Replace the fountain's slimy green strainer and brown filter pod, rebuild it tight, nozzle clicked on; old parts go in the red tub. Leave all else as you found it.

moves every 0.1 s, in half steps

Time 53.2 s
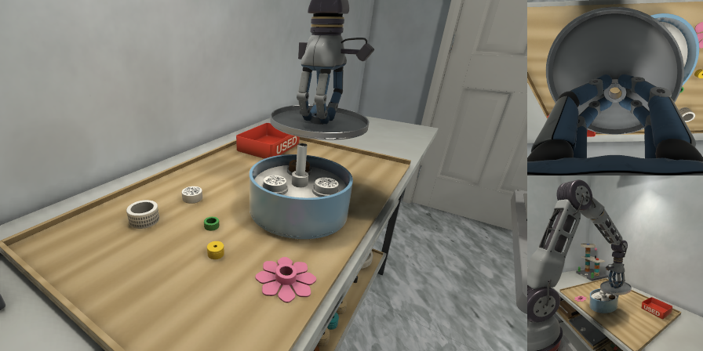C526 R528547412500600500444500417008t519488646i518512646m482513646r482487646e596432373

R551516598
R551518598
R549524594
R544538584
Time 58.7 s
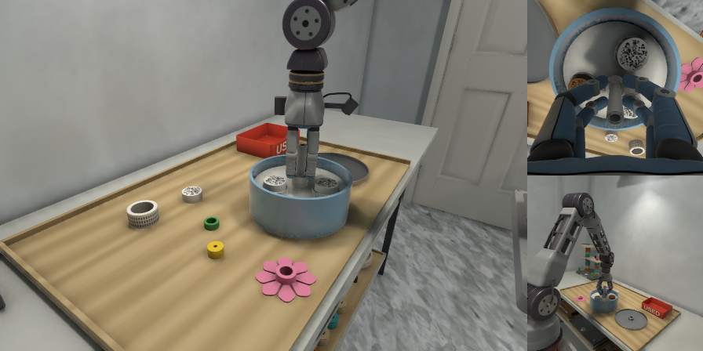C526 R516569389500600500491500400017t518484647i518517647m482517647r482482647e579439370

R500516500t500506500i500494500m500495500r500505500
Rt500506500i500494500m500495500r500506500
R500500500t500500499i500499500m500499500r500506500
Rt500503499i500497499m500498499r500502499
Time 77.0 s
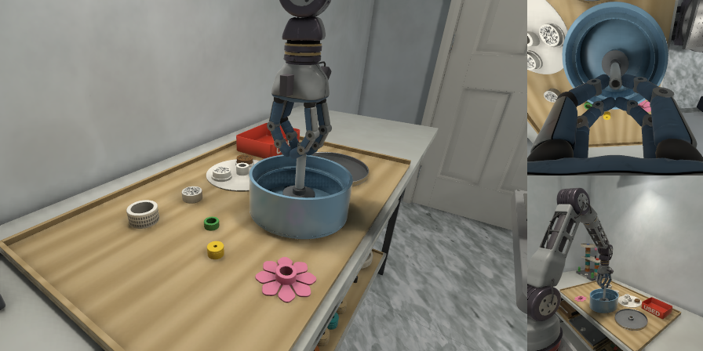C526 R513557385500600500580500440014t519486647i518516647m482507644r482493644e585435366

R500500500t500499500i500500499m500501500r500499500
Ri500501500r500499500
Rt500496500i500504500m500504500r500496500
Ri500504500
R500500500500506500500i500503500m500506501r500494501
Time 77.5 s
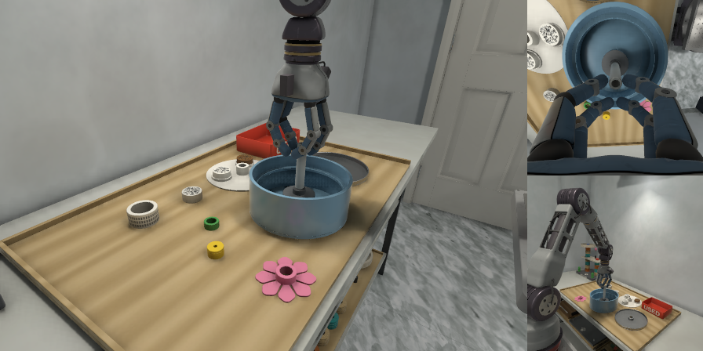C526 R513557385500600500580500440019t519483647i518518647m482509644r482490644e585435366

R498500502500512500500i500501500m500507502r500494502
R496500504500538500500t499499500i500499500m500507502r500494502
R493500509500566500500i500499500m500506502r500495502
R491500513500594500500r500496501
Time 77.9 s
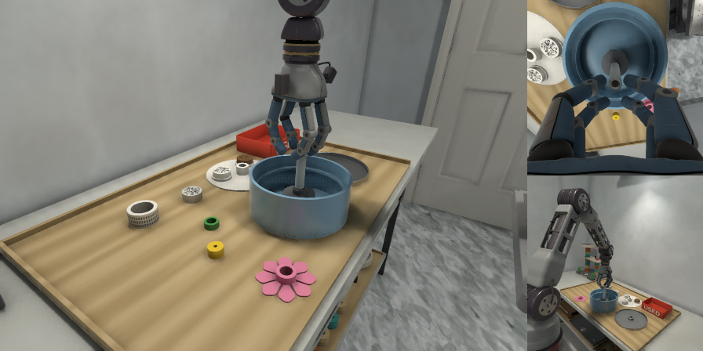C526 R512556386500600500563500422023t519481647i518520647m482517646r482483646e584436367

R493502515500608500500
R498502516500614500500
R502500518500616500500m500501500
R504500518500618498500
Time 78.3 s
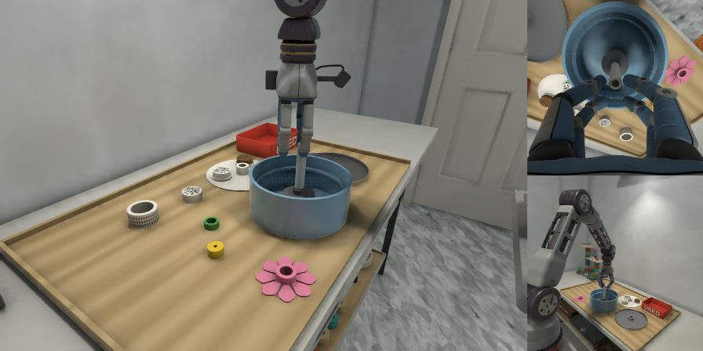C526 R512557390499600500491500400023t518480647i518519647m482519647r482481647e584436368

R508500517500618498500
R509500515502616500500
R513498513502616500500
R515500509500616500500
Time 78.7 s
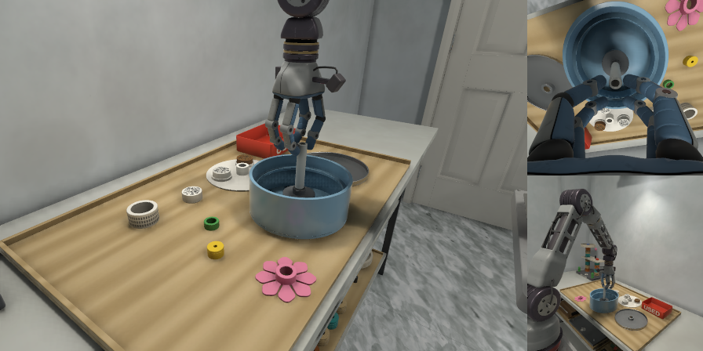C526 R513556393500600500421500438023t518480647i518519647m482519647r482481647e584436369

R517502506500618500500
R518500502500618500500
R518500498500616500500
R518500494500616500500
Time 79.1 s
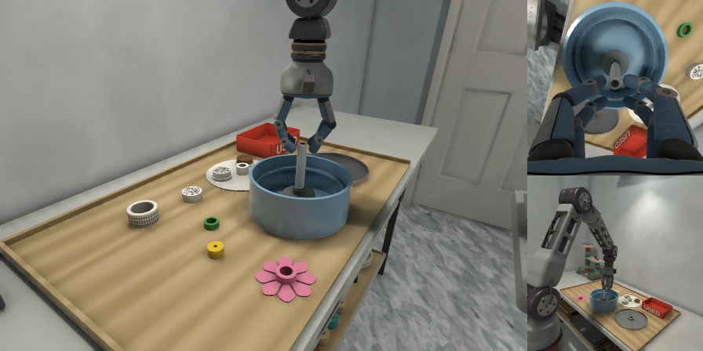C526 R517557393500600500401500515023t518480647i518519647m482519647r482481647e587435370

R515500493500616500500
R513500489500618500500
R513500487500618498500
R508500483500618498500
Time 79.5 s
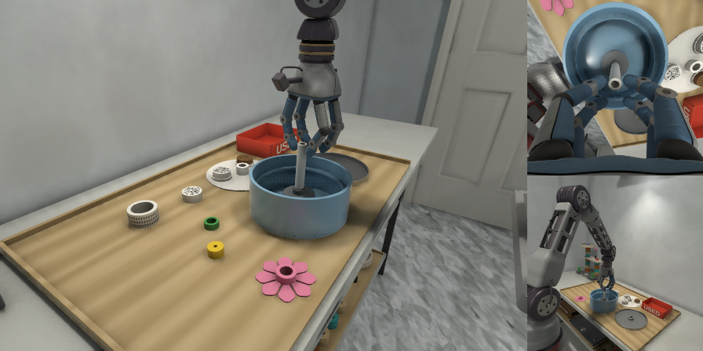C526 R520557392499600500435500576023t518480647i518519647m482519647r482481647e589434368

R504500484500616500500
R502500482502616500500
R498500482502616500500
R494500482500618500500
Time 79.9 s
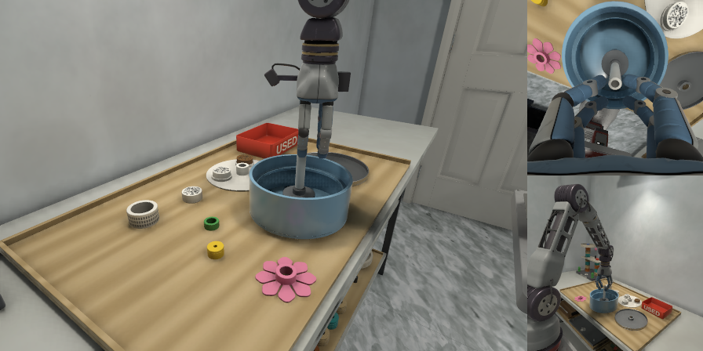C526 R520557388500600500521500598023t518480647i518519647m482519647r482481647e590433367

R491500485500618500500
R489500487500618500500
R485500489500616500500t500501500i500499500m500499500r500501500
R485500493500602500500t500505500i500496500m500495500r500504500
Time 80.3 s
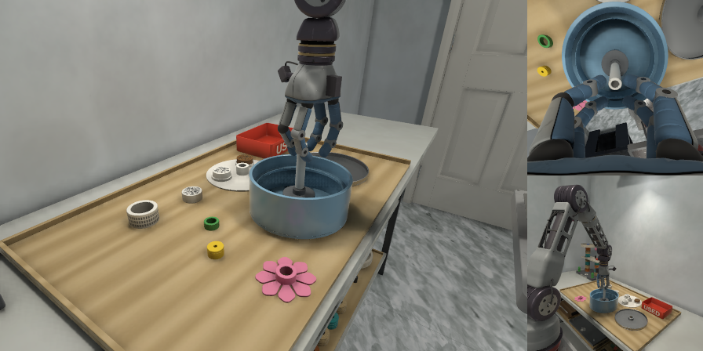C526 R518557385500600500586500552023t518481647i518519647m482519647r482481647e588434366

R487500495500582500500i500495500r500505500
R492500499500552500500t500505500i500495500m500495500r500505500
Rt500505500i500499500m500495500r500505500
R500500500t500505500m500495500r500505500
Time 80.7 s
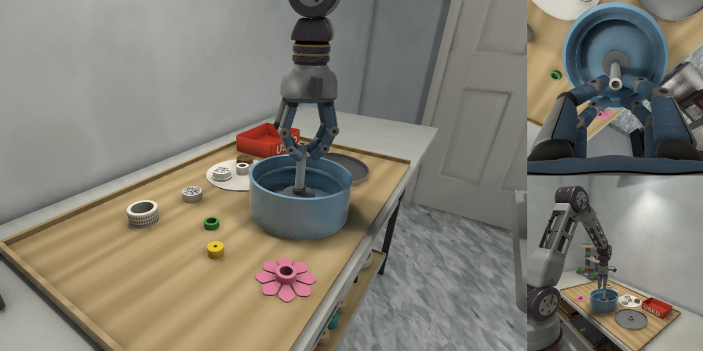C526 R516557385500600500599500514015t518486647i518516647m482514647r482486647e587434366

Rt500502499i500495498m500497499r500502499
Rt500506497i500487495m500492496r500508496
Rt500511494i500481492m500487493r500513493
R500500500500496500500t500513494i500481492m500486493r500514493
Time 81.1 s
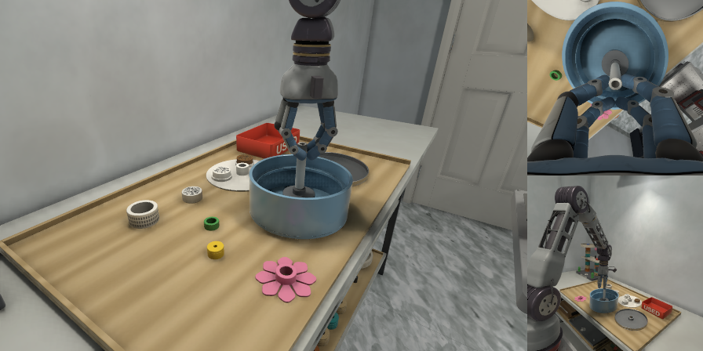C526 R516557385500600500599500514012t518487647i518515646m482506644r482493644e587434366

R502500500500484500500t500513494i500481492m500489495r500511495
R506500501500464500500
R510498503500440500500
R513498507500412500500
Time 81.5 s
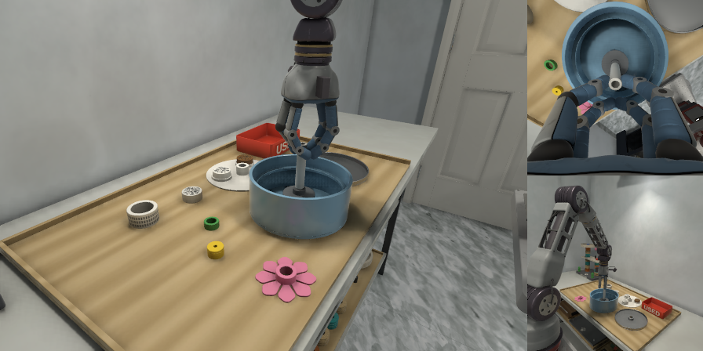C526 R518557385500600500593500537011t518487646i518514646m482506643r482494643e588434366

R513500509500392500500
R513500513500384500500
R511498515500382500500
R508498517500382500500
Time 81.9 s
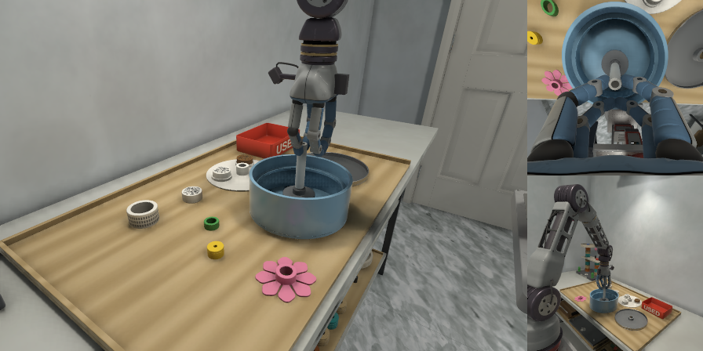C526 R520557387500600500540500591011t518487646i518514646m482506643r482494643e589433367

R504500518500382500500
R500500518498382500500
R496498518498380500500
R492498517500380500500
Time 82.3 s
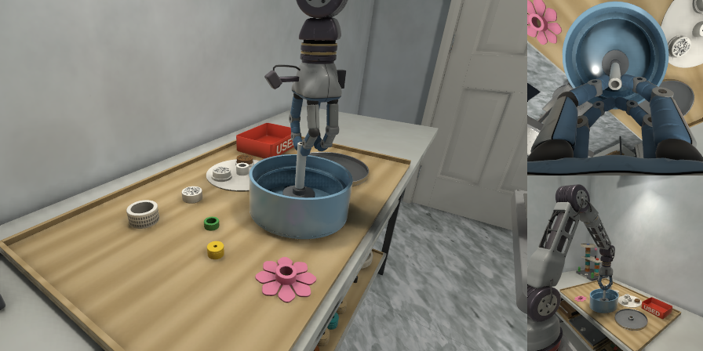C526 R520557390500600500470500595011t518487646i518514646m482506643r482494643e589434368

R489498515500382502500
R487498513500382500500
R485500509500382500500
R482500506500382500500
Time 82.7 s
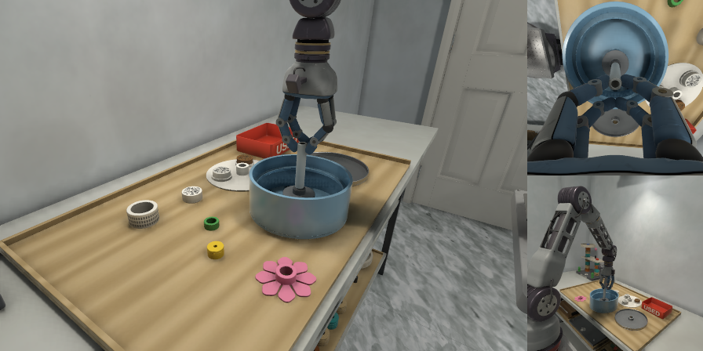C526 R518557393500600500406500533011t518487646i518514646m482506643r482494643e587435369

R482498504498382500500
R482498500498380500500
R482498496500380500500
R483498492500382502500
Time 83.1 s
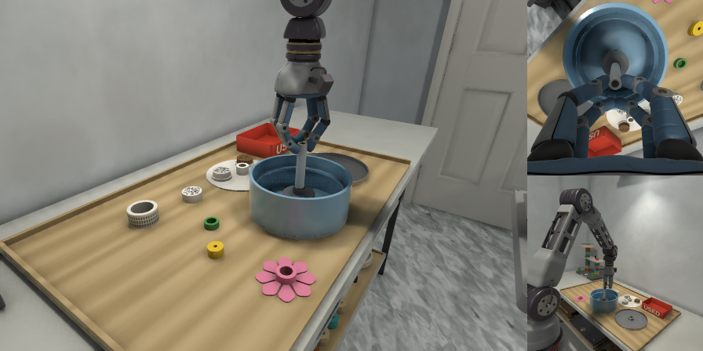C526 R514557393500600500412500453011t518487646i518514646m482506643r482494643e585436370

R487500487500382500500
R489498485498382500500
R491498485500382500500
R494498482500382500500
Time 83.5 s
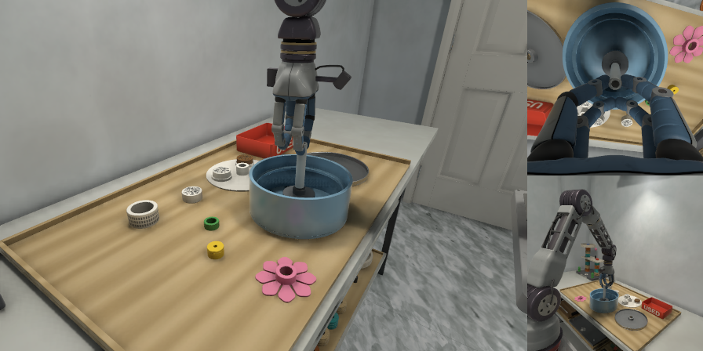C526 R512556390500600500474500403011t518487646i518514646m482506643r482494643e584436369

R498498482500380500500
R502498482498380500500
R506498483498388500500
R507498487500402500500
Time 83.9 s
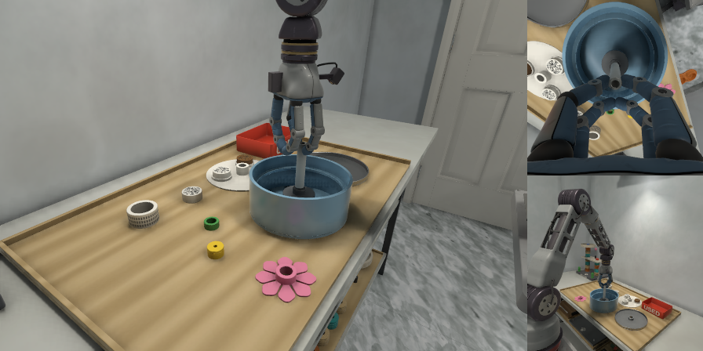C526 R512556387500600500553500415011t518487646i518514646m482506643r482494643e584436367

R507498491500424500500t500508497i500489496m500494497r500506497
R506498495500454500500t500501500i500498500m500499500r500501500
R502500498500480500500t500499500i500501500m500501500r500499500
R500500500
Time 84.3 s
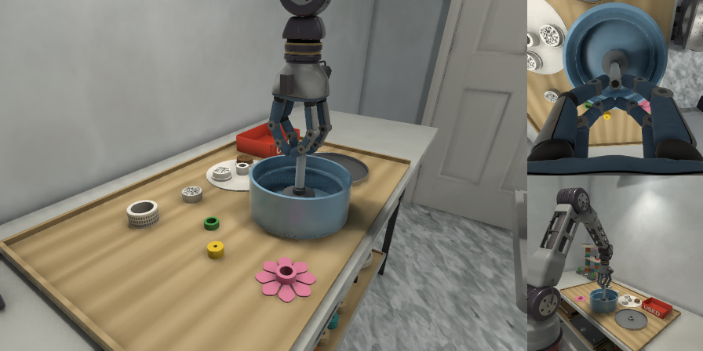C526 R513556385500600500580500440014t519486647i518516647m482507644r482493644e585435366

Rt500499499i500500499m500501499r500499499
Ri500501500m500501500r500499500
Rt500496500i500504500m500504500r500496500
Ri500505500m500508502r500492502
R500500500500504500500i500503499m500509502r500491502
